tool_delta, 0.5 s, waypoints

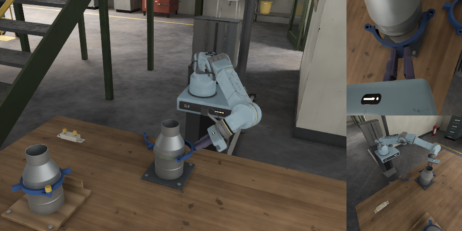R 104 597 935, -81 58 -9, -11 1 99, 13. Camera 706, 1 46 89, 100 -3 0

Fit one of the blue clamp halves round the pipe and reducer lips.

R513499519500500500487
